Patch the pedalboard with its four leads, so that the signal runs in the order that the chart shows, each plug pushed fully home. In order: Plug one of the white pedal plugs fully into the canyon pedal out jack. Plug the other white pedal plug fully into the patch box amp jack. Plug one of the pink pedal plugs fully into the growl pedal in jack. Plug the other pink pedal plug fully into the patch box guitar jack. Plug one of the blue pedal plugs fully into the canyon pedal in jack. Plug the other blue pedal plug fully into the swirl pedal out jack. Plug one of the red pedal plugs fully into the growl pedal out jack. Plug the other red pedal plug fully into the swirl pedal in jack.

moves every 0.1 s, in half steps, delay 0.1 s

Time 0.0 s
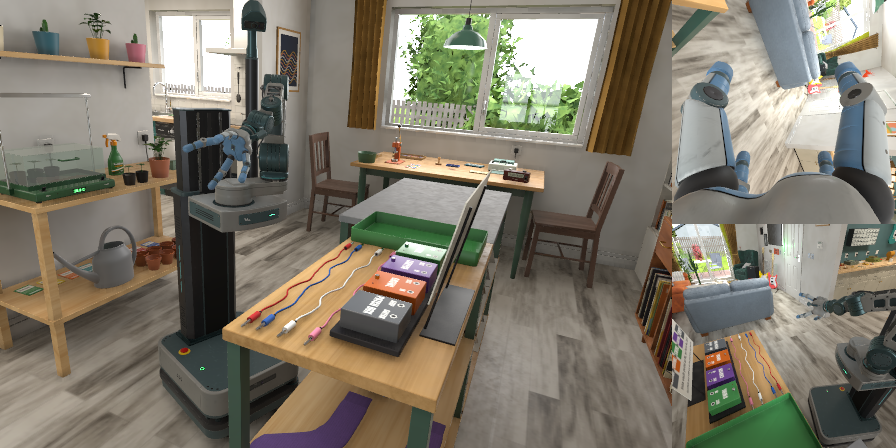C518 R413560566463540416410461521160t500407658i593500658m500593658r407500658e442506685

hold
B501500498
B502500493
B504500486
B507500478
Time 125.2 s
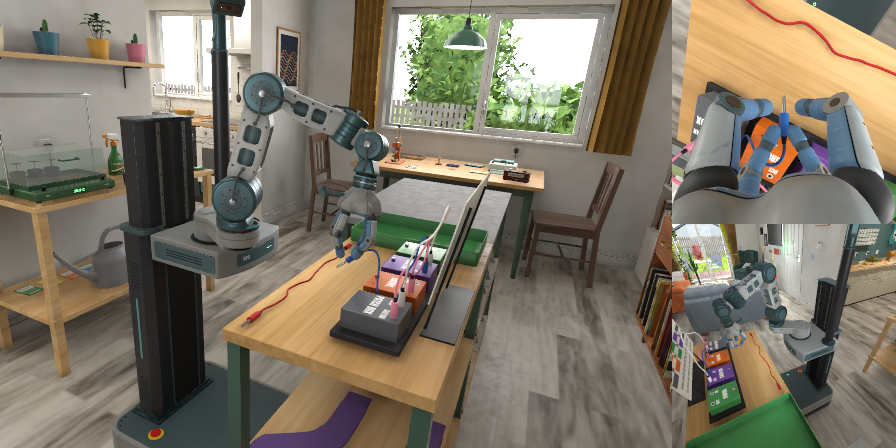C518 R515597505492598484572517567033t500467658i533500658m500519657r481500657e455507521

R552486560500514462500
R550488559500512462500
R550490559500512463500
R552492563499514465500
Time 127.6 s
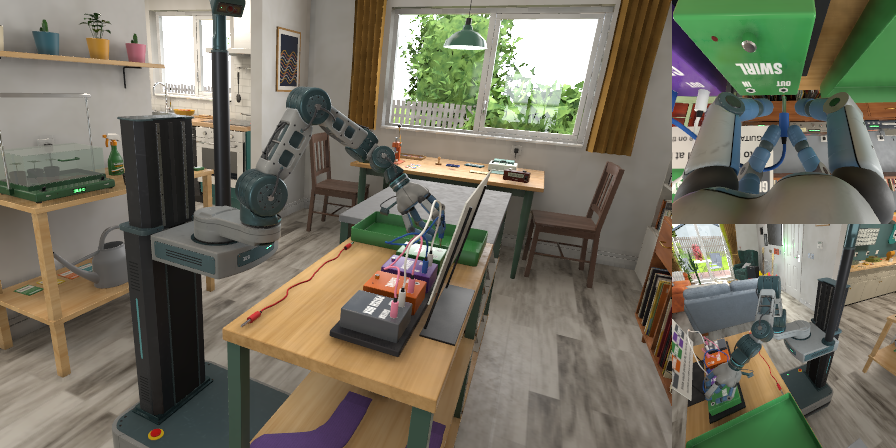C518 R577598551564570470575449542033t500467658i533500658m500519657r481500657e481515551

R500510500
R498512499
R501514498
R500510500
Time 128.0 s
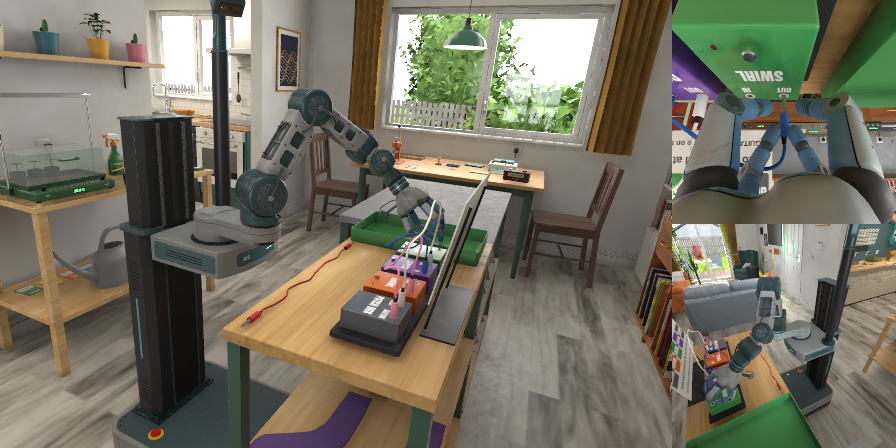C518 R577600551564570470575450543033t500467658i533500658m500519657r481500657e482515552

hold
hold
hold
R500506500
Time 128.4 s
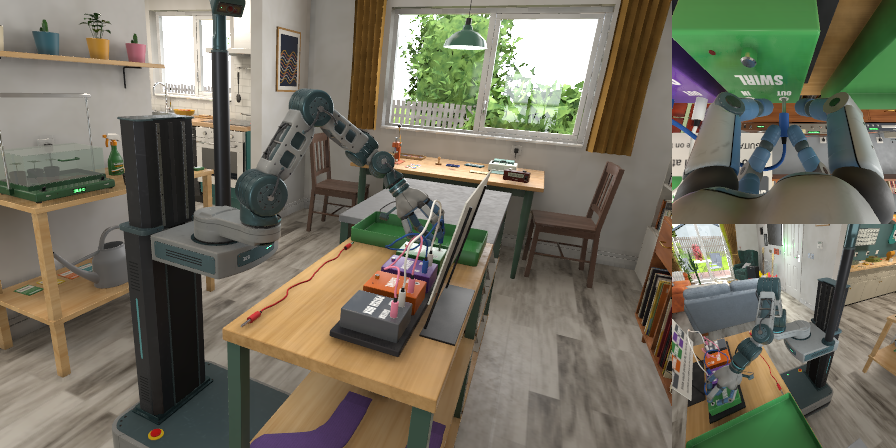C518 R577601551564570470575450543033t500467658i533500658m500519657r481500657e482516552

R500514500
R500516500
R500516500
R500514500
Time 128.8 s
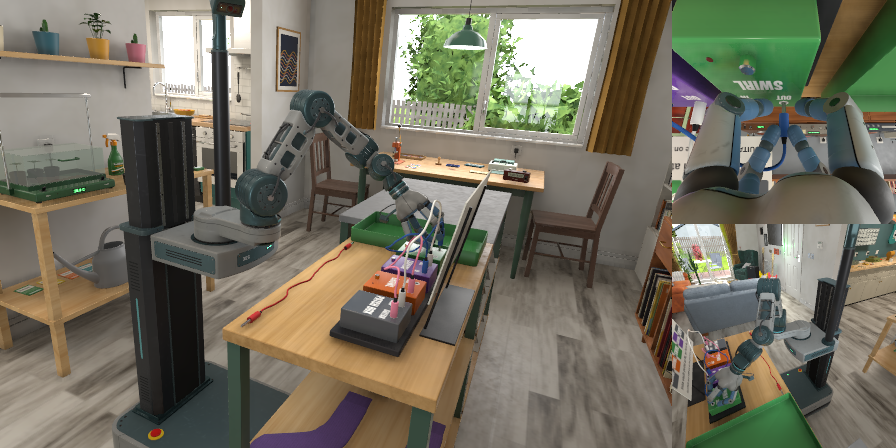C518 R577603551565570470575449543033t500467658i533500658m500519657r481500657e483516552

hold
hold
hold
Rt500502500i498500500m500495497r505500497
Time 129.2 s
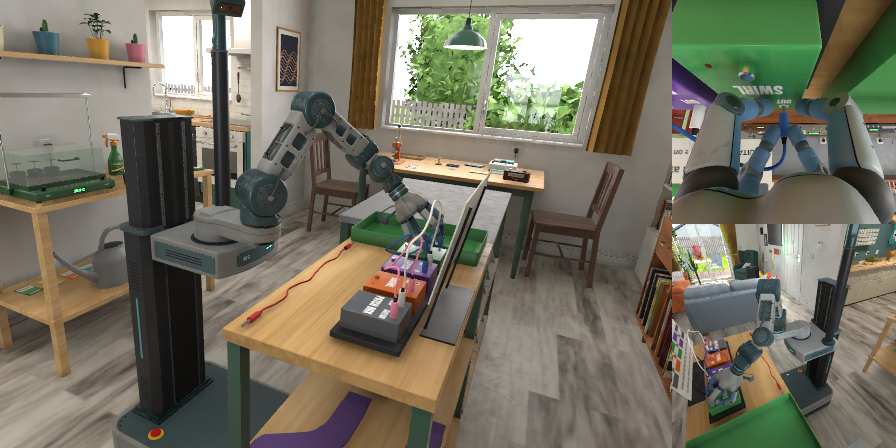C518 R577604551565570470575450543033t500467658i533500658m500519657r481500657e483517553

Rm500507499r493500499
Ri498500500m500507499r493500499
Rm500507499r493500499
Rm500509500r491500500
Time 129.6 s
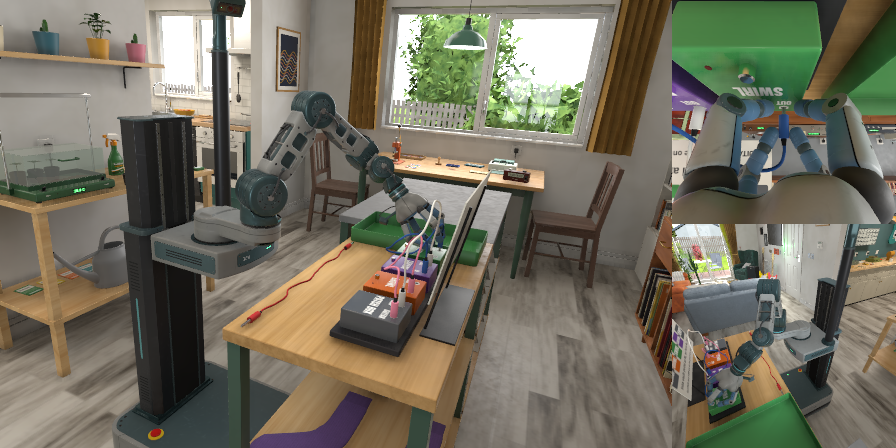C518 R577604551564570470575450543038t500469658i531500658m500526656r475500656e484517553

Rm500506501r494500501
Rm500503501r497500501
Rm500500501
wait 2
R505482496503500506500
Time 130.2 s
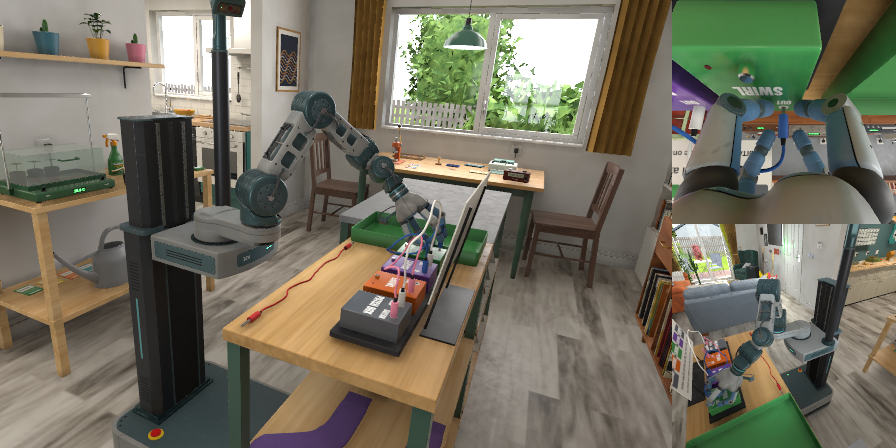C518 R577604551564570470575450543043t500469658i531500658m500531657r469500657e484517553

R511464492507500513500
R514458492508500515500
R515462494508500515500
R508476498
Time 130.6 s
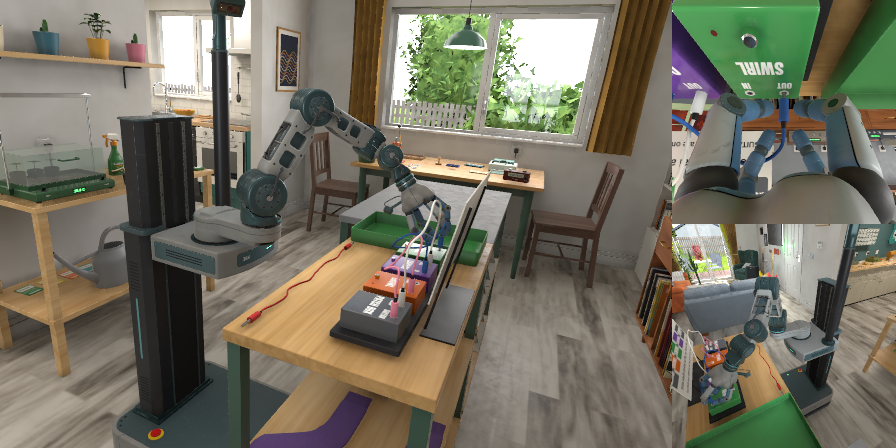C518 R580597550557578473580456540042t500469658i531500658m500531657r470500657e483515549

hold
hold
hold
R501500498
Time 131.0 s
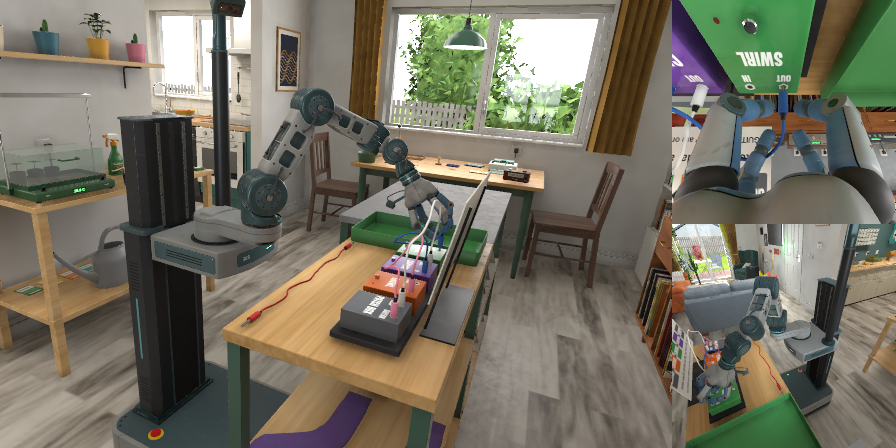C518 R580596550556579474581456540042t500469658i531500658m500531657r470500657e483515549

hold
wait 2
Rt500512501i493500501m500493501r507500501
Rt500510503
Rt500511502i493500501m500493501r507500501
